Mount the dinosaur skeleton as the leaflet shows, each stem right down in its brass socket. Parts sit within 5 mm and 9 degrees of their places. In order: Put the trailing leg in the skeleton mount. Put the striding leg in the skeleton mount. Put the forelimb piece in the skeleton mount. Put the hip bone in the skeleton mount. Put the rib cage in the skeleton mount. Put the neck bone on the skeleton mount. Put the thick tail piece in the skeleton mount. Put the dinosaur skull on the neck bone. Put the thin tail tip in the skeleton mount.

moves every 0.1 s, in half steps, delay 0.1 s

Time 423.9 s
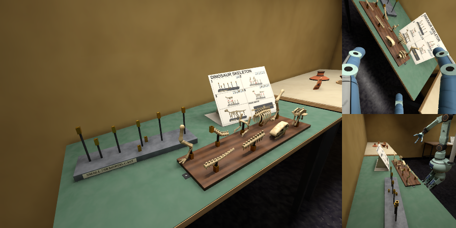C522 R686516368432558544546487588142t500418647i571541647m429541647e676439285

hold
B502501501
B506505502
B511510504
B517515507
B523519510
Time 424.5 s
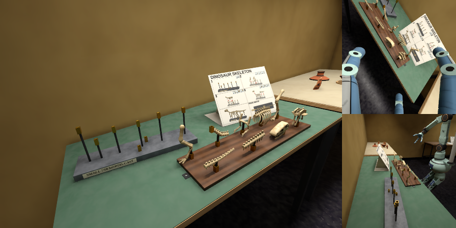C522 R680516371431558544545487588142t500418647i571541647m429541647e671439288

B527523511
B532527512
B535531514
B538533516
B540535517
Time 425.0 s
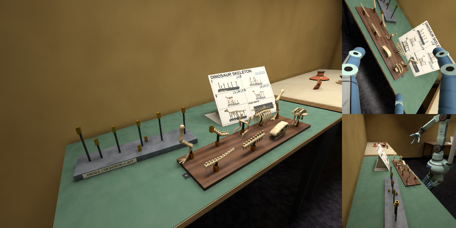C522 R655516383429558540541487590142t500418647i571541647m429541647e650439300

B542536517
B544538518
B543538518
B543538518
B541536516
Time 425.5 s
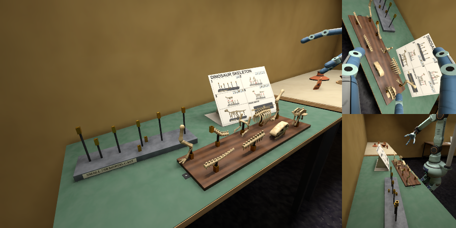C522 R621516397427558535535487593142t500418647i571541647m429541647e622439313

B540534516
B537531515
B533528513
B529525512
B525522510
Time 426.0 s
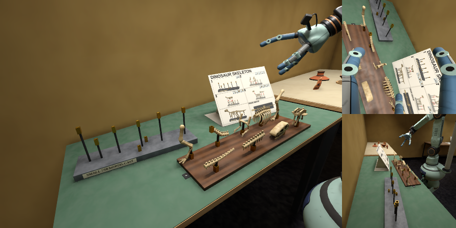C522 R591516407425558531529487595142t500418647i571541647m429541647e598439323

B519517508
B514512506
B509507504
hold
hold
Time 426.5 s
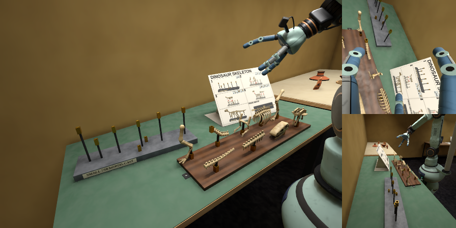C522 R583516410424558530528487595142t500418647i571541647m429541647e590439326

hold
hold
hold
R497498500t500501500i499500500m501500500
R498488499t500512500i490494500m510494500
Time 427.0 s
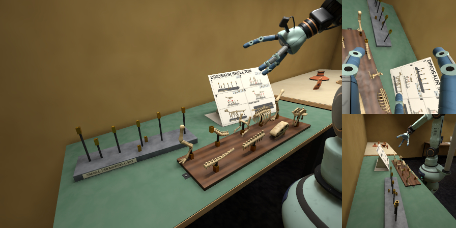C522 R583516410424558530528487595142t500419647i570540647m430540647e590439326

R494480495
R478482486501496498500t500510499i491495499m509495499
R459490478505492496500t500507499i491495499m509495499
R444502469509484491500t500506500i490494500m510494500
R431512462514476488500t500505500i490494500m510494500
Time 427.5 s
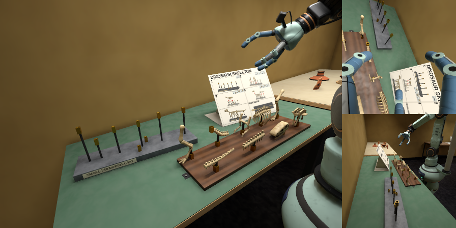C522 R575513405425560527521483596111t500435646i554531646m446531646e587439318

R428518460520466483500t500506500i489494500m511494500
R426522459524458478500t500507500i490494500m510494500
R427526461525456476500t500508500i490494500m510494500
R430526464525456476500t500509500i490494500m510494500
R434526465524458478500t500509500i490494500m510494500
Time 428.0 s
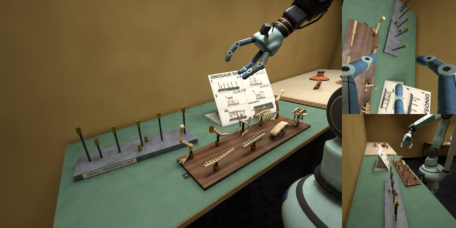C522 R554521393431571513475460589076t500448646i537521647m463521647e589440307

R439526465521460478500t500509500i490494500m510494500
R442526468520462480500t500512500i489494500m510494500
R442524470521464481500t500512500i489494500m511494500
R444524472520466483500t500512500i494497500m509495500
R444524472520466483500t500512500i495497500m505497500
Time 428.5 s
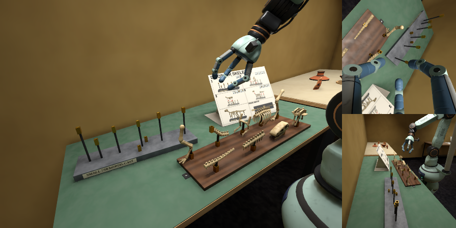C522 R540528385442581506443453567045t500464647i524514647m476514647e598440306

R446526473519466481500t500512500i497498500m503498500
R447526471519466481500t500503499i493496498m506496498
R447528471520466483500t500511496i483490492m517490492
R445530470520466483500t500504499i496497498m504498498
R442532470519464481500t500510497i492496496m508496496
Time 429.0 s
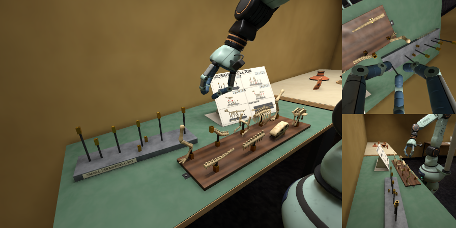C522 R525537376457590506415457532017t500479644i512507643m488507643e602439314

R442534470519464481500t500497502i509506504m490506504
R439538468519466484500
R439540468517472487500
R449540475510480490500
R459538482506488495500
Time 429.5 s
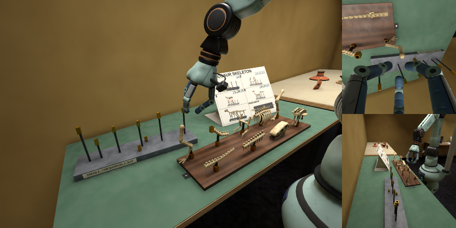C522 R511546369467594509406467504031t500476646i520512646m480512646e594439327

R471532489
R483524493500498500500
R494512498
hold
R500500500
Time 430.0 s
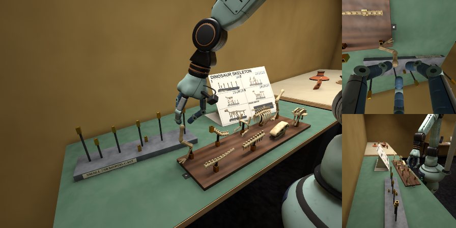C522 R507551368468594509405468502032t500476646i520512646m479512646e588440330

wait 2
R502502501
R503506502
R502512504
R501520506
R499530509
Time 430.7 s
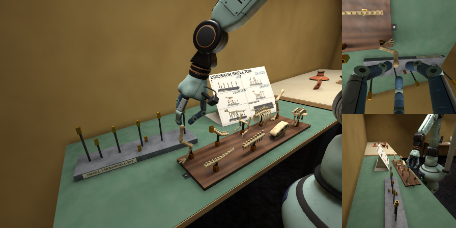C522 R507554369468594509405468502032t500476646i520512646m479512646e587440331

R497534508
R494534505
R493530502
R493522502
R496514502
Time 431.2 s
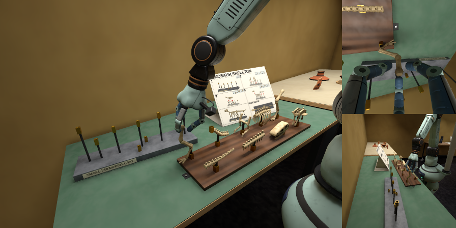C522 R506562370468594509405468502032t500476646i520512646m479512646e580442335

R497508500
hold
R500502500
Rt500504500i497498500m503498500
hold
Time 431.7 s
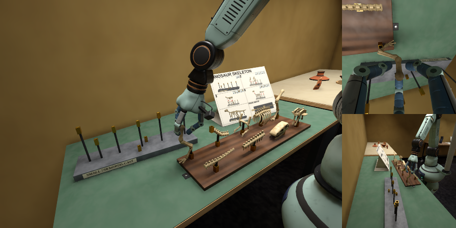C522 R505563370468594509405468502029t500478646i519511646m480511646e579442336

Rt500504500i497498500m504498500
Rt500504500i497498500m504498500
Rt500504500i497498500
Rt500504500i497498500m504498500
Rt500504500i496498500m504498500
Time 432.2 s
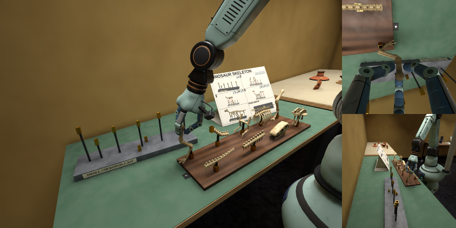C522 R505563370468594509405467502017t500484646i514509646m486508646e579442336

Rt500504500i496498500m504498500
Rt500504500i496498500m504498500
Rt500504500i496497500m504498500
Rt500501499i498498499m502498499
R500500500500500497500t500504497i493495496m507496496
Rt500508495i489493493m511493493
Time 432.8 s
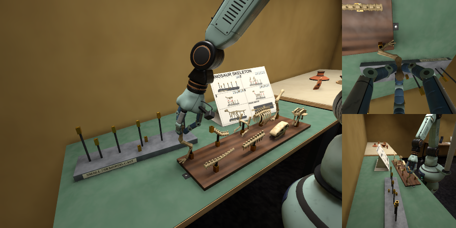C522 R505563370468594509405468502011t500487646i512507647m489506647e579442336

R500500500500500500500t500510495i488493493m511494493
R500500500
Rt500509496
hold
hold
R500490500
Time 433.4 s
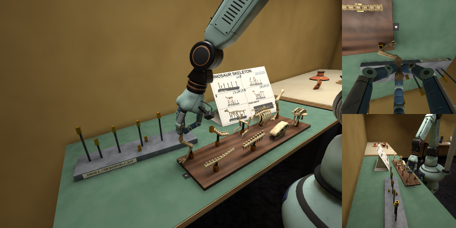C522 R505563370469594509405468502009t500487646i511507646m489506646e579442336

R500478500
R500472500
R500470500
R498462503
R494456505
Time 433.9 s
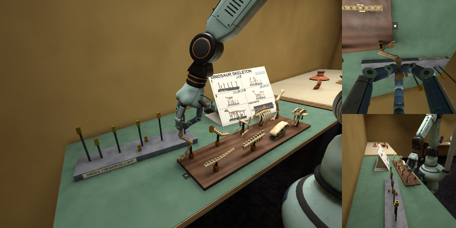C522 R505557370469594509405468502009t500487646i511507646m490506646e583441333

R483448517
R470440530500502500500
R460434545499504502500
R452434552499504502500
R447436556499504502500
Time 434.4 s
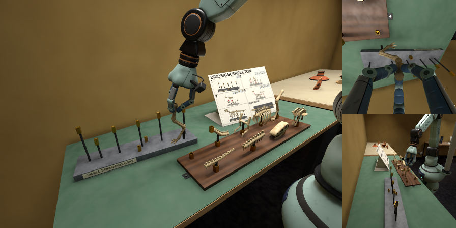C522 R497539379468594509405468504009t500487646i511507646m490506646e583441334

R446442554502504501500
R446446554502504501500
R445450552500504503500
R444454550500506503500
R445460549
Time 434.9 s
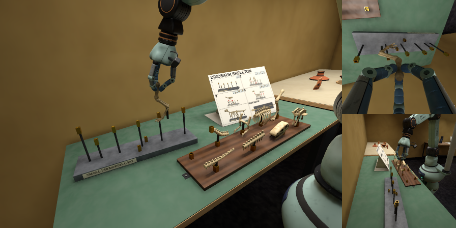C522 R481524394468594511406467508009t500487646i511507646m490506646e572445341

R445466544500504503500
R443474540500504503500
R445486534500504503500
R446498527
R447520516500502503500i489492493m510495495
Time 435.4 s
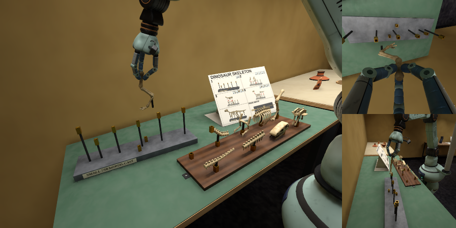C522 R466519404467594511407466511009t500487646i511507646m490506646e559453349

R450542504500504503500t500507496i491493494m508496496
R461566492t500508496i490493493m509496495
R473582486500504503500t500509496i489493493m510495495
R484584488
R491580491500502500500
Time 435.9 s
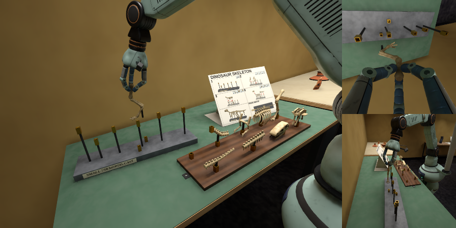C522 R457534403466593512408465514009t500487646i511506646m490506646e550459352

R496570495
R498558499
R500542500
R500528500
R501514498
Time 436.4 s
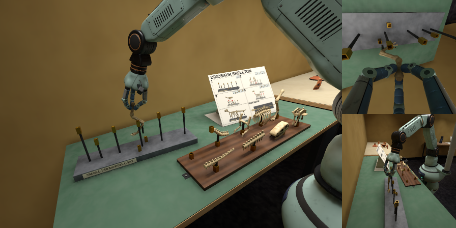C522 R456551402466593512407465514009t500487646i511506646m490506646e547462354

R500504500
hold
hold
hold
R506500499
R510502497
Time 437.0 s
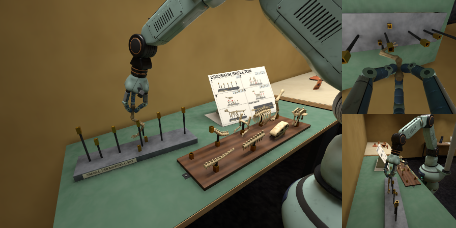C522 R457552402466593512408465514009t500487646i511506646m490506646e547462354

R511502495500498500500
R510504497
R504508498
R500510500
R500508500
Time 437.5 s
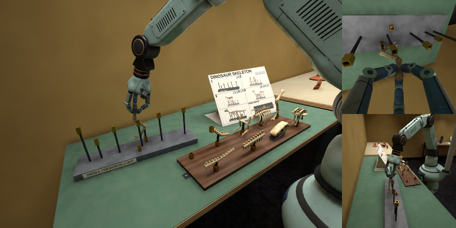C522 R458553401466593512407465513009t500487646i511506646m490506646e548461354

R500508500
R496508502497500498500
R495508504496500495500
R494508505496500495500
R495508504498500496500
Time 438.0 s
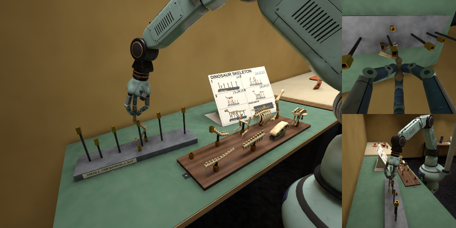C522 R457555402469594510406468514009t500487646i511506646m490506646e546463355

R495510504497500498500
R496510502497500498500
R498510503
R498510503500500497500
R498510503
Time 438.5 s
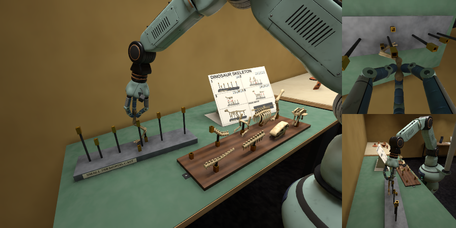C522 R456559403471595508406471515009t500487646i511506646m490506646e543466357

R497508500
R500504500
R501504498
hold
hold
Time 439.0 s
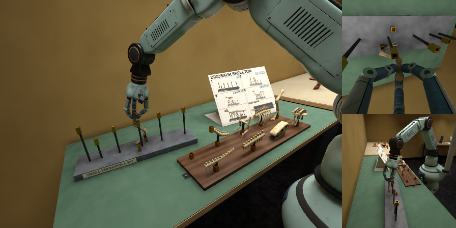C522 R456559403471595508406470515009t500488646i511507646m490506646e543467357

R500500500
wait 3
Rt500509495i490492494m509494495
hold
Rt500505498i495496497m505497498
Rt500500501i499500500m501500500
Rt500498500i502501500m498501500
Rt500496500i503502500m496502500
Rt500494500i505502500m495503500
Rt500495500i505502500m495503500
R502500501i503501500
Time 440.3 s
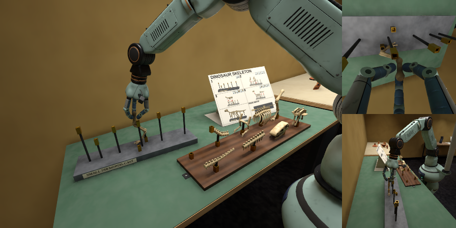C522 R456559403471596508406471515021t500481647i516509646m484509646e543467357

hold
R500500500
hold
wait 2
R504488498t500495500i504503500m496502500
R510474497
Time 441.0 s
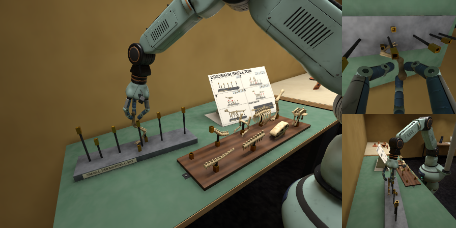C522 R456559403472596508406471515024t500480646i518510646m483510646e543466357

R524464498t500496500
R537460500
R560464509
R583474516499500502500
R599480520
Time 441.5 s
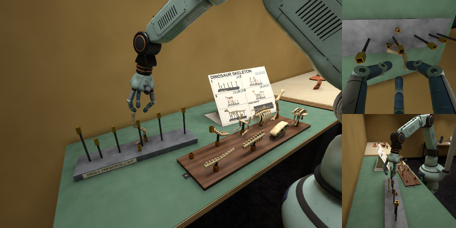C522 R470550404470595508406470515034t500475646i521513646m479512646e554457354

R607484523498498503500
R608486524496498505500
R608488524496498505500
R608490524498498506500
R610492526498498506500
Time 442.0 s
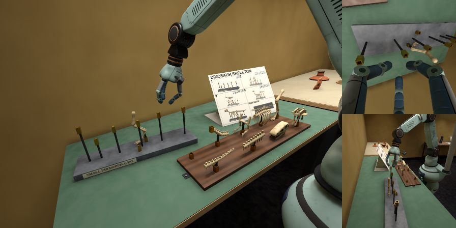C522 R499546410465593505408464514034t500475646i521513646m479512646e572448350

R610494526497498508500
R607494526495498506500
R607496526496498505500
R609496527498498506500
R610496526497498508500
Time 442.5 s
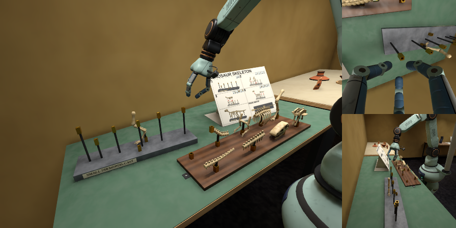C522 R525544417458591502410458514034t500475646i521513646m479512646e584444347

R610498526497498508500
R610500526497498508500
R610500526495498506500
R610500526495498506500
R609500527498498506500
